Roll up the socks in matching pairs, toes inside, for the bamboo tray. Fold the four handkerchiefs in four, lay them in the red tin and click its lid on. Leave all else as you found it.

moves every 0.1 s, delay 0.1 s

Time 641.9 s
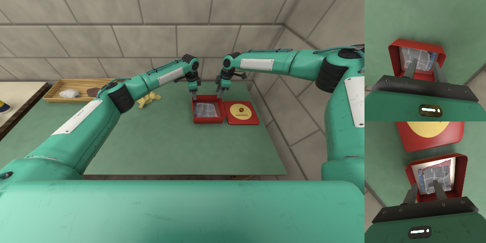C554 R555632399491600500501500400044e608542325 L518631396520598500499500600044e438577333 E500554

R499499498500500500503 L500499498500500500503
R496503494 L502503495500500499500
R493508491500500501505 L504508492500500498506
R490513487500500503500 L506513490500500497500
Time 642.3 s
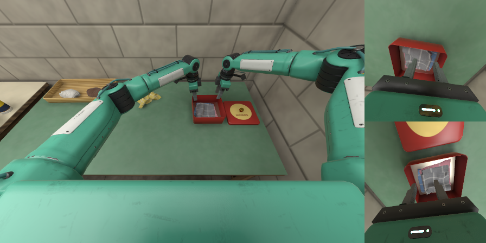C554 R554633397491600500501500400050e608543325 L519632395520598500499500600044e438577333 E500554

R488516484500500503503 L508517488500500496509
R487518483501500503500 L509519487500500496500
R487519483500500503503 L508519487500500497503
R490519486500500503500e498510502 L506518490501500497500
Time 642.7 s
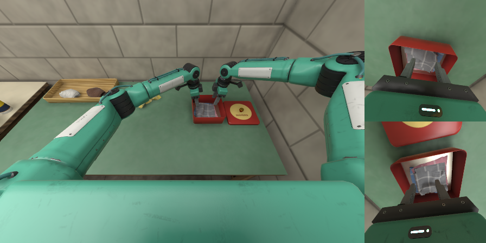C554 R549640391487599500501500400056e610546324 L523639391525597500499500600057e437583331 E500554

R491518489e496510503 L505517491
R494516493e495510503 L504516494500500499500
R495516495 L503515496
R497516497 L502515497
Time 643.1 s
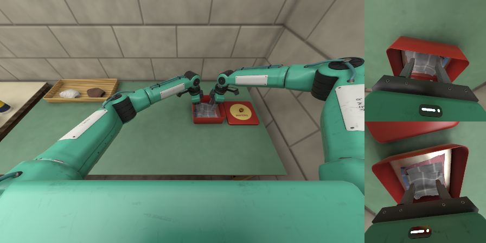C554 R546648388485599500501500400055e610549325 L525647388527596500499500600056e438588330 E500554

R497515498 L502513497
R498515498 L501514497e507504498
R498513498 L501512497
R498510498 L500509498
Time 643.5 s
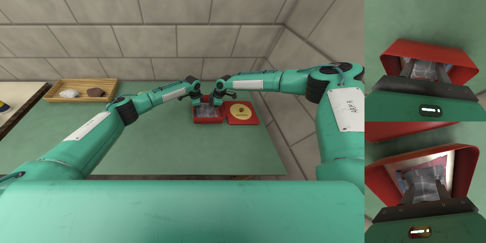C554 R546655387484599500501500400055e609554326 L526653387527596500499500600056e439591329 E500554

R498508498 L500506498
L499503499
R499500499 L499500499
hold
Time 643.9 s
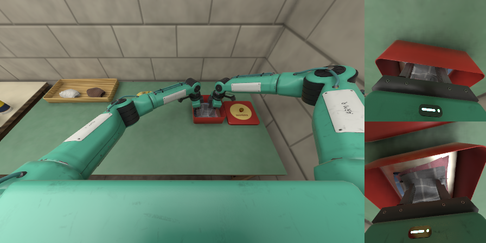C554 R545658387484599500501500400055e608556326 L526656387527596500499500600056e440592328 E500554

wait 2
R499499499 L500500499
R499500499
hold
R499500499 L499500499
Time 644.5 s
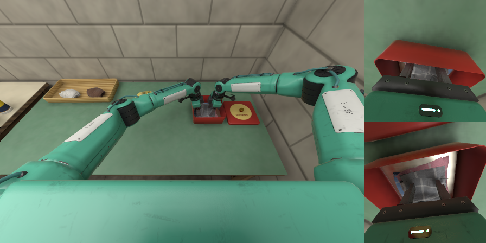C554 R545659387484599500501500400055e608556326 L527657387527596500499500600056e441592328 E500554

R499500499 L499501499
R500500499 L500501498
R501500499 L500500498
R502500499 L500500499
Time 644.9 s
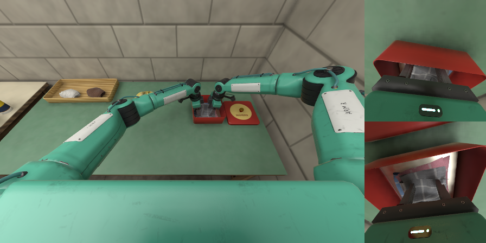C554 R545659387484599500501500400055e608557326 L527657387527596500499500600056e441592328 E500554

R503500499 L499500499
R503500499 L499500499
R502500498 L499501499
R502500498
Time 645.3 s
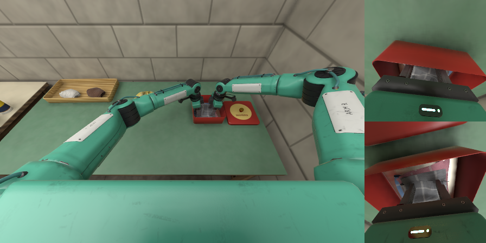C554 R547660387484599500501500400055e608557326 L527658387527596500499500600056e441592328 E500554

R503500499 L500500498
R503500499 L500500498
R502500499 L500501499
R501500499
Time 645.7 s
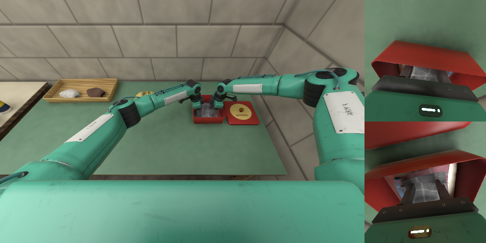C554 R548660387484599500501500400055e609557325 L527658387527596500499500600056e441593328 E500554

L499500499
L499500498
R499499499
hold
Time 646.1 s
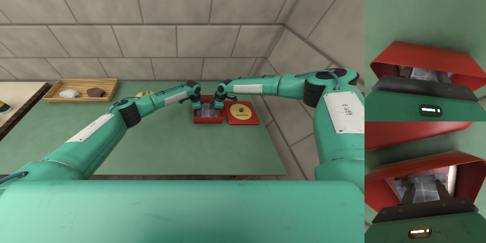C554 R549661387484599500501500400055e610558325 L527659387527596500499500600056e442593328 E500554

hold
R497498499
R494497499 L498500499500500499500
R492496499
R493497499 L498500499
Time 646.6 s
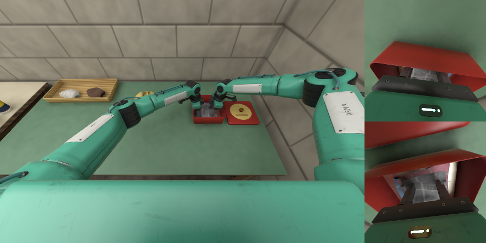C554 R547660387484599500501500400055e609558325 L527659387528596500499500600056e441593327 E500554

R495499499 L499500499
R498501499
R499503499 L499500499
R499503499 L499501499
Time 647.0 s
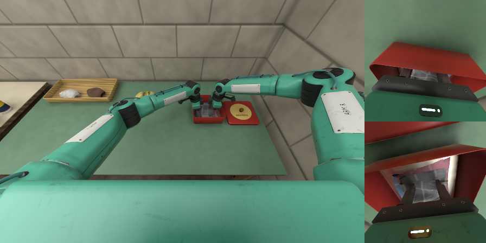C554 R546660387484599500501500400055e608558326 L527659387528596500499500600056e441593327 E500554

hold
hold
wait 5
R499500499 L500500499
hold
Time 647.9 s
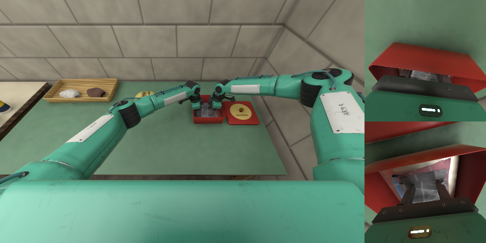C554 R546661387484599500501500400056e608558326 L527660387528596500499500600056e441594327 E500554

hold
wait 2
R500500499 L499500499
R502500499
R503500499
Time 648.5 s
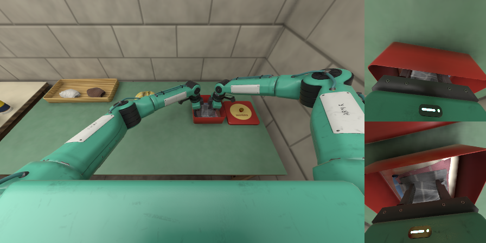C554 R546661387484599500501500400056e608558326 L527660387528596500499500600056e442594327 E500554

R503500498
R503500498
R504500499
R504500499
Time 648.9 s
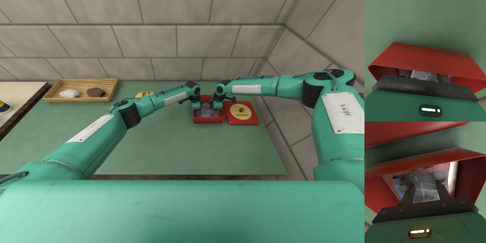C554 R547661387484599500501500400055e609559326 L527660387528596500499500600056e442594327 E500554

R503501499
R503501499
R504500499
L499501499
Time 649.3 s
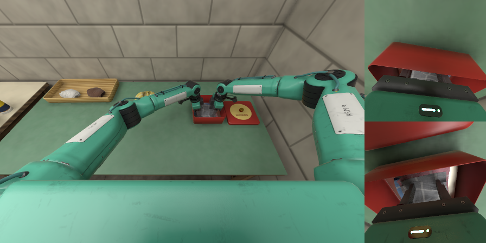C554 R549661387484599500501500400055e610559325 L527660387528596500499500600056e442594327 E500554

R501501499
hold
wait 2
R501496499 L499496499
R500492499 L499491499
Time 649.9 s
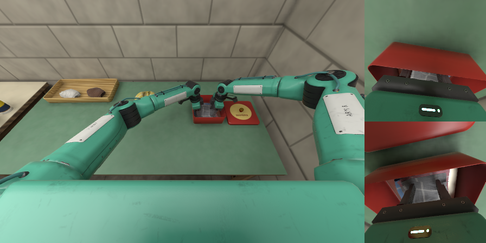C554 R549661387484599500501500400055e610559325 L527660387528596500499500600056e442594327 E500554

R500487499 L498486499
R499482498 L498483498
R499479499 L497480498
R498480499499499500500 L496479499500500500497
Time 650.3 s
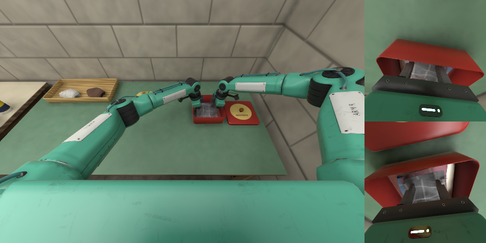C554 R550656387484599500501500400055e612556324 L527654387528596500499500600056e440592328 E500554

R499478501e498489502 L493478501
R500476503500500500497 L490476502
R501472506 L484473503
R502470508 L479470504
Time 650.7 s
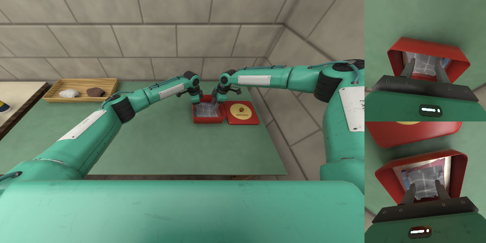C554 R549647388484599499501500400053e612551323 L524646388528596500499500600053e436588329 E500554

R502470510 L477471505e483484504
R502474510 L478473505500500500497
R501478508 L481478504
R501483506500500500497 L486484502
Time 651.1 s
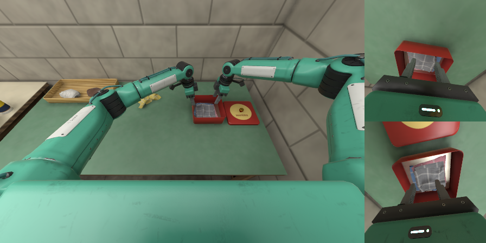C554 R551635393484599500501500400052e613547323 L515634390528596500499500600050e428583331 E500554

R501491503 L492491501
hold
R499499498 L499499499
hold
hold
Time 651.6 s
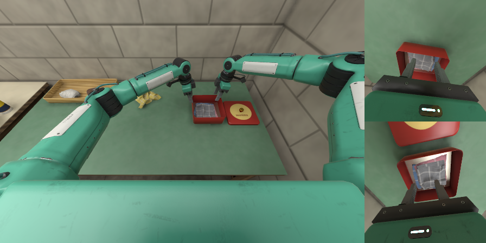C554 R551632394484599499501500400049e613545323 L512631391528596500499500600050e425581331 E500554

hold
hold
hold
L500500499
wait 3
R495498498500502499500 L490499499500498500500
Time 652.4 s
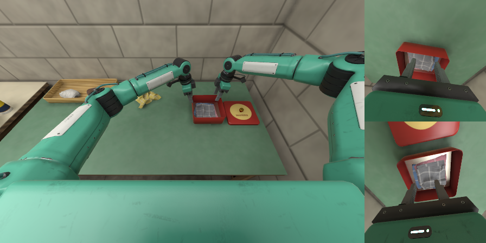C554 R551632394484599499501500400049e613545323 L512631391528596500499500600050e425581331 E500554

R491498496500504499500 L479499500500495501500
R486498494500505499500 L469499500499492502500
R484497494500506499497e489495506 L464498500499491502497
R482497493500507498500 L459498500500489502500
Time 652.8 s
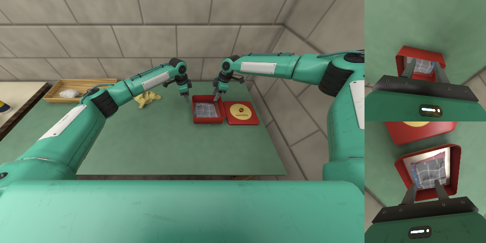C554 R548632393485599500496499400049e612544324 L505631391526597501492500600050e420582330 E500554

R481496492500508498500 L454498500500488502500
R480497491500509498500 L452498500499487502500e467497491
R479497491500509498500 L452499501499486503500
R479497491500509498500 L453499501499486503500
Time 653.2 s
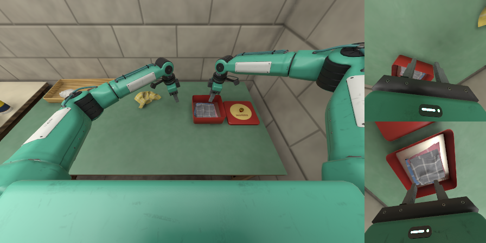C554 R541631390488599501485500401046e608541326 L487630391523597505475501597047e405581326 E500554

R480498490500510498497 L454499500499486503500
R481498490500510499500 L458499500499486503500
R482499489500509499500e485495506 L463499500499486503500
R484499489499509499500e486494505 L466500501499486502500
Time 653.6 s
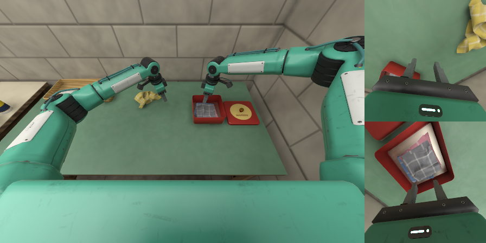C554 R533630386491600503471500404043e603539328 L468630392517598508456500590047e393580321 E500554

R485499488499509499500 L469502502499486501500
R484501485500509500500 L470504503500484501500
R484501483500510500500 L472505504500483501500
R484501482500511499500 L471506506499482501500e492500495
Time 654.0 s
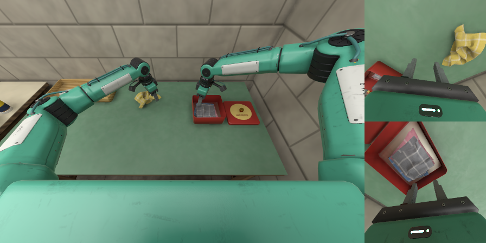C554 R526631381493600503458500409043e599536329 L454631393513599510437500578047e386580317 E500554

R483501481499511499500 L472508507499482501500e494500496
R483502481499511500500 L472510508500482501500e495502496
R484503480500511500500 L473511508500482500500e496503496
R485503480500510500500 L475510508500482500500
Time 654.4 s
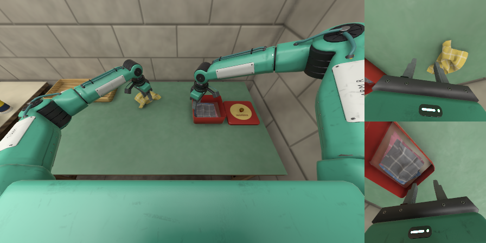C554 R519631374494600504444500417043e595534330 L442635396509599512419500559047e382581314 E500554

R486502480499510500500 L476510508500483501500
R487502482499510500500e487497503 L478510508500484501500
R489502483500509499500 L481509507499485501500
R490502485500507499500 L483508506499487500500
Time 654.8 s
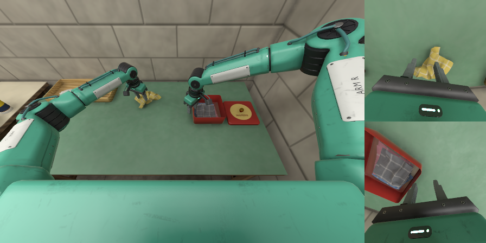C554 R512633366496600504432500427043e590531331 L431640400506599514407500536047e380582313 E500554

R491501486500506500500 L486507505500489500500
R494501489499505500500 L488505504500491501500
R496501492500504500500 L492503502500493501500
R498500495 L496501501
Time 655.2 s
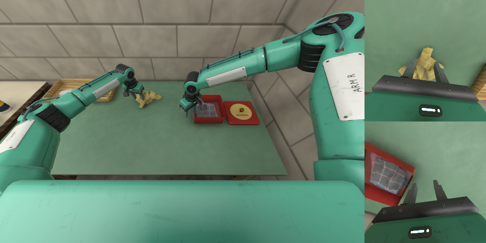C554 R509633361497600504425500433043e587530332 L425643402503599513402500520047e381583312 E500554

hold
R500499499
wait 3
R502499499 L502498499
R503500499 L503498499
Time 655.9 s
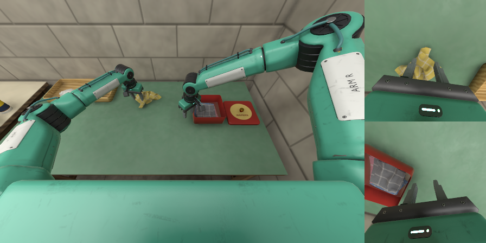C554 R508634360497600504424501435043e586530332 L423644403502599513401500517047e381583312 E500554

hold
hold
hold
L499504498499501500495
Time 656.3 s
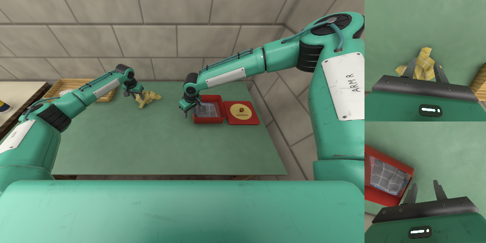C554 R508634360497600504424501435043e586530332 L424644403502599513401500517047e381583313 E500554

L498510497497503501491
L497516496496504501500
L496518497496504501496
L496519497496504501500
